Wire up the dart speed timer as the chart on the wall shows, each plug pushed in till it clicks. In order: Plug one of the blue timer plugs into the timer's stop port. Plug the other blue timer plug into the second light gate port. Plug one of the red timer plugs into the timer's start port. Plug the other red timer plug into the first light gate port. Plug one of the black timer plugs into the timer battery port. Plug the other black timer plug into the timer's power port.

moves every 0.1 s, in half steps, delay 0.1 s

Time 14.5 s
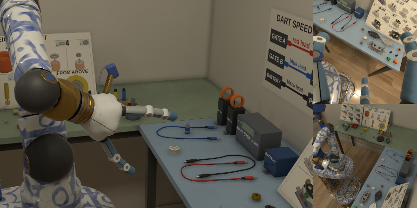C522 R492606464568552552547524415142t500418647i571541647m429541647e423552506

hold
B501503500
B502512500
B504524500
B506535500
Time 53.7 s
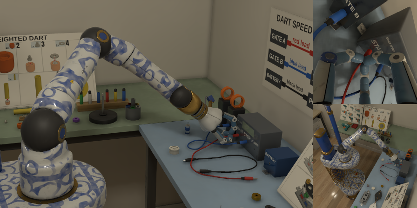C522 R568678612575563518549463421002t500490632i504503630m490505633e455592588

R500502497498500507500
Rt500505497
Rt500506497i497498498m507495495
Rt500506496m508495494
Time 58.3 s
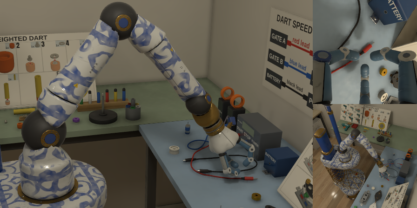C522 R566677552554584499541473413024t500480633i517510633m483510632e477565540

hold
hold
hold
R510512503
R516524505
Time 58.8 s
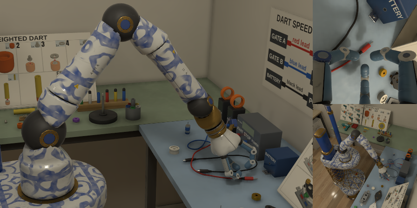C522 R566678551554584500541473413024t500480633i517510633m483510632e478566540

R518528504
R511522501499498498500
R506516501
R503512500
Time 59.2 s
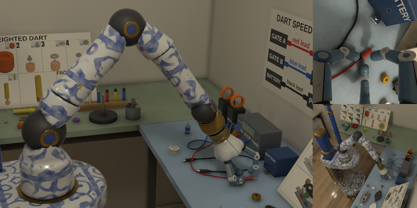C522 R569683552555584500542472414024t500480633i517510633m483510632e481570544

hold
hold
hold
Rt500506500i496497500m504498500
R499502498500500500500
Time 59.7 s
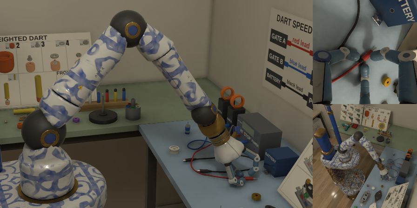C522 R569684552555584500542472413023t500480633i517510633m483510632e482570544

Ri496497500m504497500
Rt500504500i495498500m504497500
Rt500504500i495498500m504497500
Rt500504500i495498500m504497500
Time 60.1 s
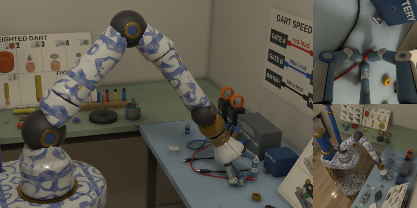C522 R569684552555584500542473413011t500487633i512507633m488507632e482570544

Rt500504500i499500500m504497500
Rt500500499i499499499m500500499
Rt500503497i496497496m504497496
Rt500504496i494496496m506496495
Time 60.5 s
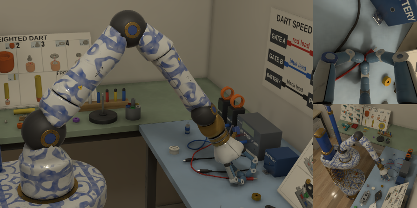C522 R569684552555584500542472413007t500489633i510506632m490506633e482570544

R500496500t500505497
R500488500m507495495
R500480500t500506496i498499500m508495494
R500474500t500507496i498499500m508494494
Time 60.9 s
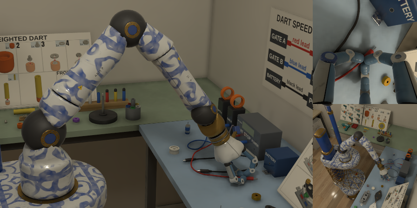C522 R569683552555584500542472414002t500490632i505503629m491506632e481569543

R500470500i496498498m507495495e493484468
R502466499
R502470499
R500484500
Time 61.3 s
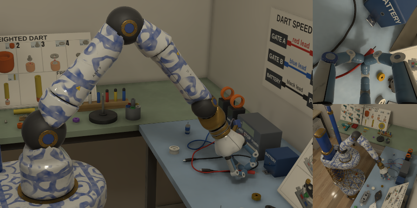C522 R569677552555584500542472413002t500490633i505503630m491506633e479566537

hold
hold
hold
hold
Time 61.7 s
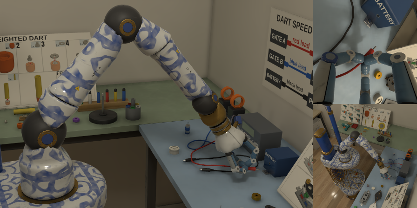C522 R569675552555584500542472413002t500490633i505503630m491506633e479566536

hold
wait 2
R490478500
R480452503500496497500
R466426519502494496500
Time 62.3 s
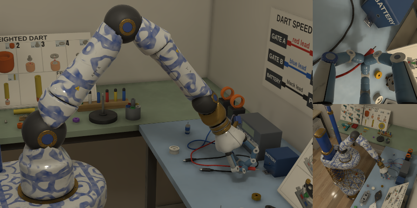C522 R568673552555584500542472414002t500490633i505503630m491506633e475563535

R461414538501492494500i495497497m508494494
R461420564499490496500t500507495i494496496m509493493
R463436582499488496500t500508494i493496495m511493491
R468454599501488494500t500509494i493495495
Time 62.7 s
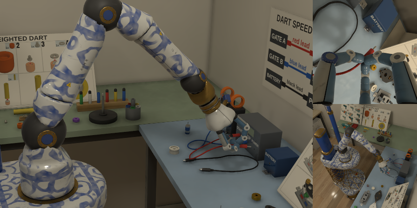C522 R560656562558581504547471417001t500490633i505503630m491506633e463556533

R471468606502488493500t500508495i494496496m510493492
R476484612502488493500t500506496i496497498m508494494e493504533
R481494612501488492500e502510539
R483502612501488492500
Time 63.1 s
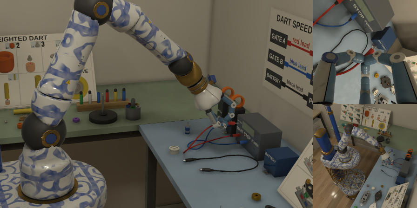C522 R555651584561578510552469421001t500490633i505503630m491506633e461556540

R482508613502488493500t500507495i495497497
R483516612502488493500m509494493
R488522611502490493500
R489530610502490493500t500508495i494496496m510493492
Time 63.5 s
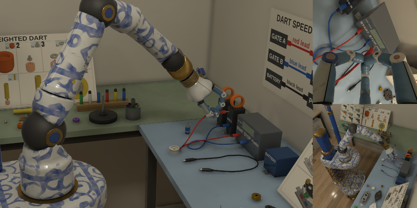C522 R552653607564575515557467425001t500490633i505503630m491506633e463562552

R491534609502492496500t500509494i493495495m511493491
R491542606i492495494m511492490
R494548603m512492490
R495558598
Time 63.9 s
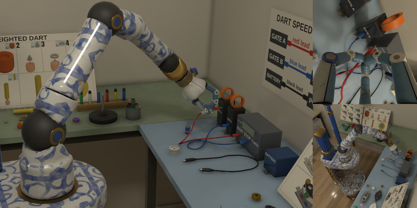C522 R550661630565574518559466427001t500491633i505503630m491506633e467573566

R497562591e521574562
R498560575e518570552
R502552554e511558540
R500540536e507542528
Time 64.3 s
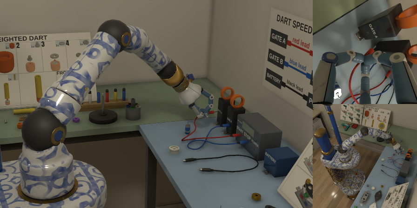C522 R550673647565574518559466427001t500491633i505503630m491506633e471587578

R500528520
R502514509i494496496m510493492
Rt500507495i495497497m509494493
hold
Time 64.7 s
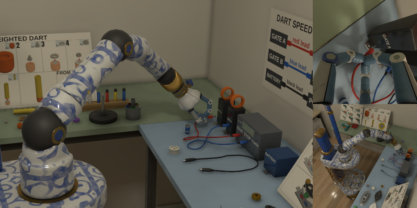C522 R550678651565574518559466427001t500491633i505503630m491506633e471591580

hold
hold
R506498501500504497500
R510496503502506496500
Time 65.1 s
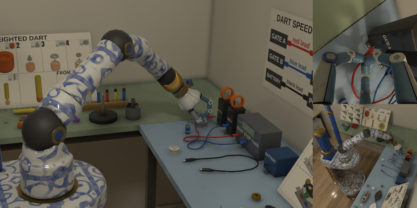C522 R550678651566573518558466426001t500491633i505503630m491506633e471591580

R511498504
R511498501500502497500
R510500500
R507502499
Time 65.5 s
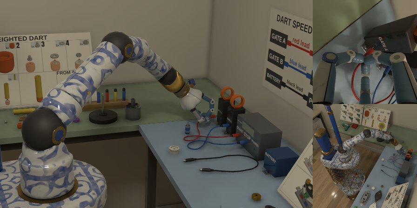C522 R552678652568572517556465425001t500491633i505503630m491506633e471593581

R507504499
R507504499
R508502501504500495500
R511498504504500489500
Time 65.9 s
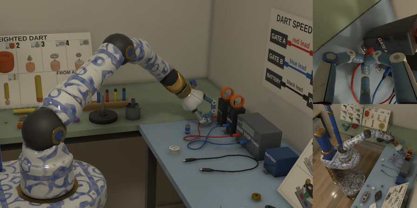C522 R554679652569571517555465424001t500491633i505503630m491506633e472594582

R512496506505500484500
R516496505505502484500t500508495i494496496m510493492
R518498504503500488500t500507495i495497497m509494493
R522498503t500508495i494496496m510494492
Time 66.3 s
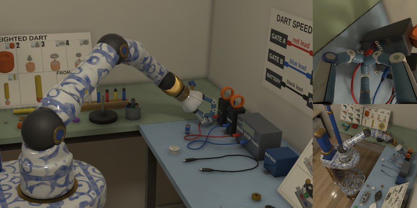C522 R555678653575563519552462423001t500490633i504503630m490506633e467596585

R525500503t500509494i494496495m512493491
R524500504t500510494i493495495m513493491
R518502504
R517500502
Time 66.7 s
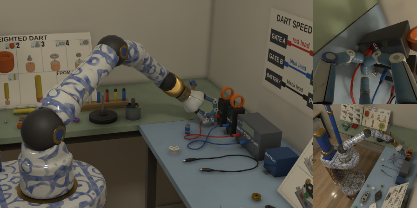C522 R557678653575563519552461424001t500490633i504503630m490506633e468597585

R513500500
R506500498
R502502496
R498502497500502503500
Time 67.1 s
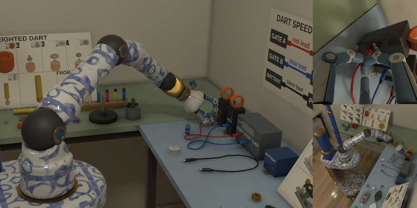C522 R557678653576562520552461424001t500490633i504503630m490506633e467596585

hold
hold
Rt500507495i495496496m510494493
hold
Ri495497496m509494493
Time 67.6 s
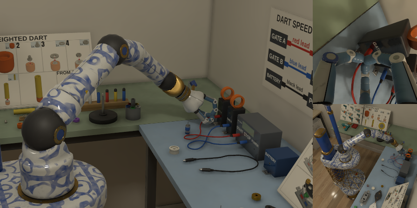C522 R556678653575564519552462423001t500491633i504503631m491506634e468596585

Rt500503496i499499498m505496494
Rt500495499i507503501m498500497
Rt500490501i512506502m492503499
R500498500t500490501i512507502m491504500
Rt500494500
hold
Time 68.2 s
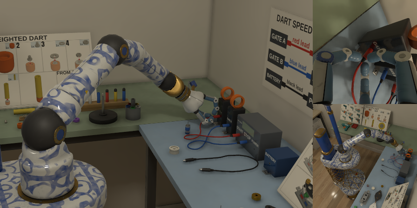C522 R556678653575564519552462423020t500481634i515509632m484509632e468596585

Rm499501500
hold
R499494498
R495488496
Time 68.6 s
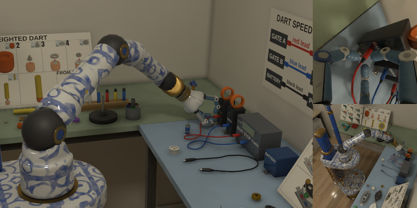C522 R556678653575564519552462423024t500480633i517510632m483510632e468596585

R488476491
R485464484500496503500
R483456468495478514500
R480460452490458526500
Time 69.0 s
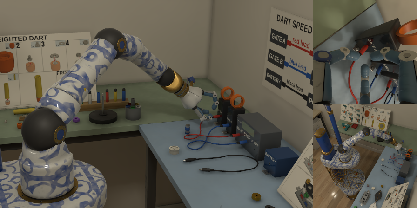C522 R553671650571566522557463427024t500480633i517510632m483510632e467587580

R483468445483444531500
R483476450482436529500
R486484453484432522500
R486488450488430517500e597512364
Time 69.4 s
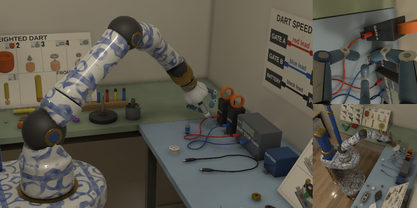C522 R549667639545581538588469463024t500480633i517510632m483510632e483577555

R488492449493428511500e590532369
R491494449496426505500e583548372
R489498453500426503500
R489500453500426503500
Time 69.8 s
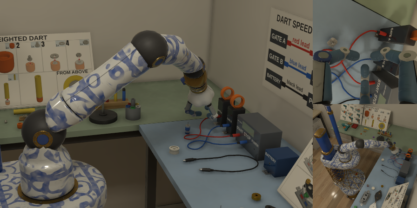C522 R545666630519584551595472512024t500480633i517510632m483510632e498584530

R490502452501426504500
R492502453502426503500
R492504453502424503500
R490506455500424503500
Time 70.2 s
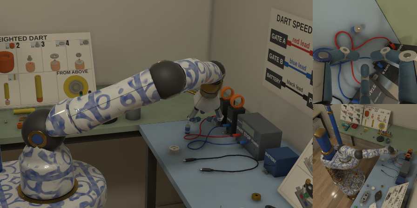C522 R542666620490584554576472558024t500480633i517510632m483510632e508600517

R490508455500426503500e525572506
R490510455500426503500
R490510452500426503500
R490510452498426501500
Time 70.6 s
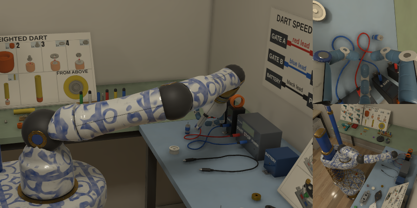C522 R539667610464584541537472589024t500480633i517510632m483510632e512611520

R489512450498426501500
R491514449498426501500
R489516447498426501500
R490516445498426501500
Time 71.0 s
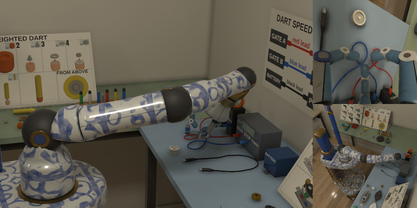C522 R537670599448584518488472595024t500480633i517510632m483510632e512616530

R490520442497426500500
R490524442497428500500
R491524446497438500500e495490514
R490522452498452501500e497484500
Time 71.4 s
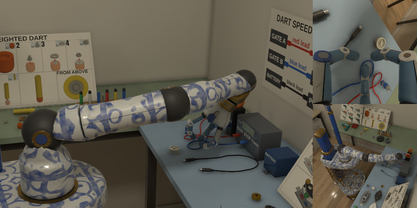C522 R535674587446584492444472578024t500480633i517510632m483510632e511617535

R492520463498470501500
R495516474
R497510487
hold
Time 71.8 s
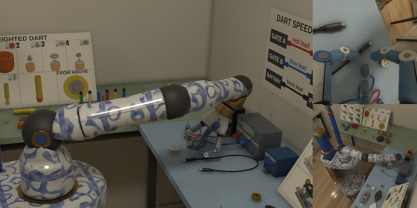C522 R534678581447584484435472571024t500480633i517510632m483510632e511616532

R500500500
hold
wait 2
R496504498500498500500
R490512497
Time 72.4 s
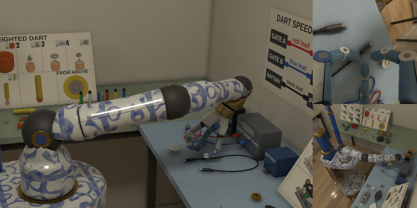C522 R534678581447584484435473571024t500480633i517510632m483510632e511616532

R485526497502498499500
R482534496500498497500
R486528495
R493518498
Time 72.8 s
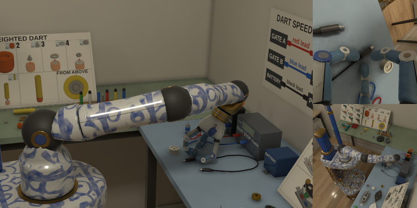C522 R531683580449584483433473569024t500480633i517510632m483510632e512616529

R499512498
Rt500503501i498499501m501498501
R499512498t500505501i496498501m503497501
R497512500
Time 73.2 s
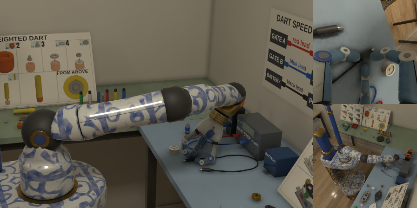C522 R531684580450585483433474570022t500482632i517510633m484511632e512616529

Rt500504500i495497499m503496500
Rt500504500i495497499m503496500
Rm503496500
Rt500499500i500499500m503496500
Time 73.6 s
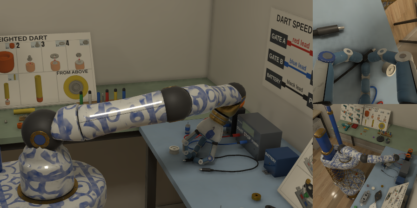C522 R531684580450585483433474570012t500487632i512507632m489508632e512616529

Rt500498500m503496500
Rm503497500
Rt500501500i499500499m500499499
Rt500503499i495498498m503498497
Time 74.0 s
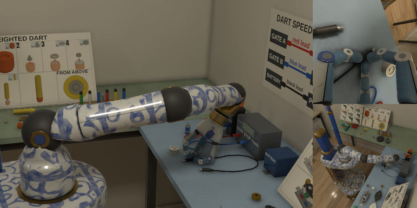C522 R531684580450585483433474570009t500486632i513507632m492506633e512616529

hold
R498508501i496498498m503497497
R498502501
R497492500
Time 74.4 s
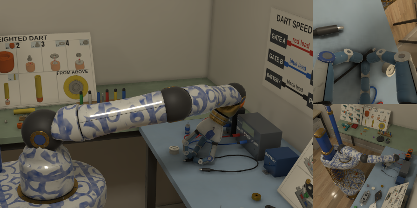C522 R531684580450585483433474570008t500487632i510506631m492506632e512616529

R497482500
R499472498t500503499i498499500m504497498
R500466500t500504498i498499499m504496497
R501466502i497498499m505496497
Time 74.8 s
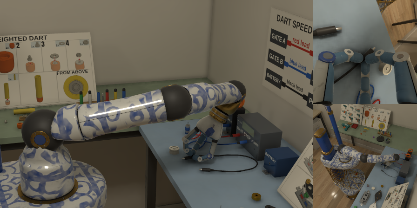C522 R530680580449584483433473569005t500488632i508505630m492506632e511613528

R500476500t500505497i496498498m506495495
Rt500506497m507494495
hold
Ri498499499m507494494
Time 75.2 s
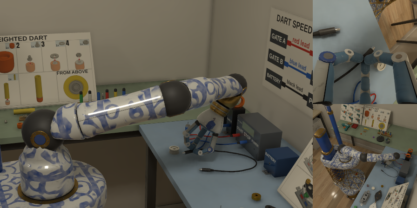C522 R530676580449584483433473569003t500488632i506504629m492506632e511612528

Rt500505497i497498499
Rm507494494
Rt500505497
R509492498501508502500m508494494
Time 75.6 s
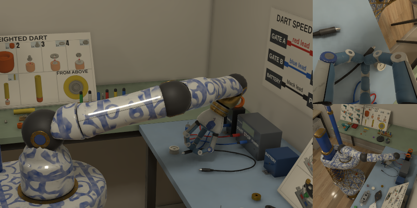C522 R530676580449584483433473569002t500489632i506503629m492506632e511612529

R525478493501524502500
R539460485500544503500
R547448479498560501500e501492466
R545442473500570503500
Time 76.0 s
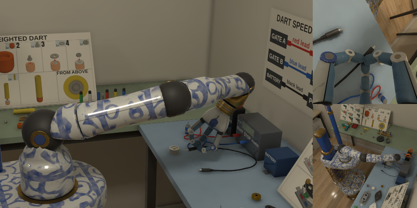C522 R536671578445584495450473582002t500489632i506503629m493506633e511611525

R535442470500574503500t500507496i495498497m509494493
R520444467501574502500i494498496m510493492
R502448463502574503500t500508495i493497496m511492491
R484458460502574503500t500508495e453440372
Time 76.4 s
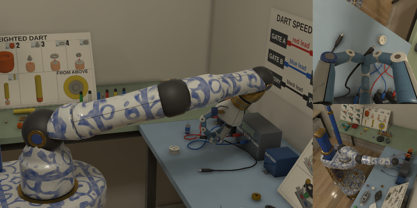C522 R542659573450583523499473596001t500490632i506503629m493506633e508602507

R468470459502576503500e436436370
R459486461504574502500m512492490e421434379
R456500463504574502500e410436395
R466518466502574503500
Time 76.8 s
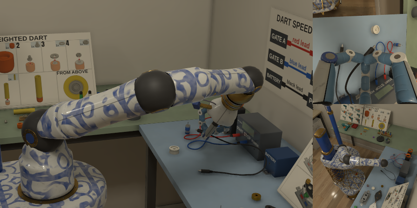C522 R536654566468582547549471583001t500490633i506503630m493506633e492588482

R485536471504574502500
R510544477503574500500
R529544485503574500500
R542538492503574500500
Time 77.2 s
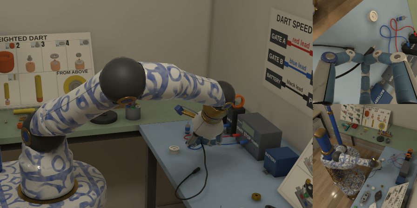C522 R536661561496581558584471546001t500490633i506503630m493506633e480579476

R552534498502576499500
R556532500502576496500
R557530501502574496500
R561526500500574497500
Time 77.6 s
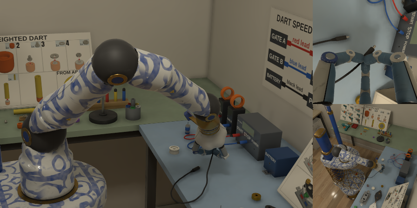C522 R548668560527580554596471495001t500490633i506503630m493506633e479571487

R565524502500576497500
R566522504499574496500
R566520504501570494500
R568516506499564496500
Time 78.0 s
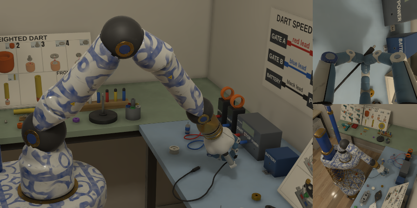C522 R562674560550579534580472448001t500490633i506503630m493506633e481565515

R565514505499554496500
R558512506496542495500
R544510504496526495500
R529506505
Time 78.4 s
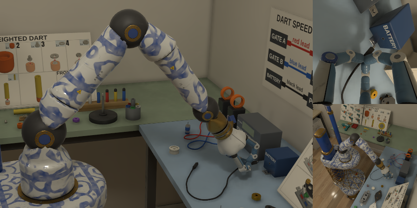C522 R575677560560579515557471423001t500490633i506503630m493506633e483569538

Rt500508494
R503502500t500506496i496498498m509493493
hold
hold
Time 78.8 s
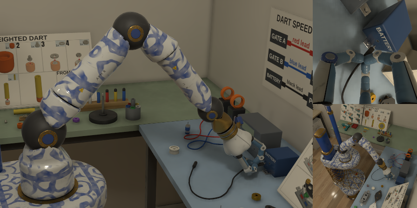C522 R578678560561578512555469422001t500490633i506503630m493506634e484570540

R505500504500506503500
R511498507500510503500
R510498510500506503500
R509498505
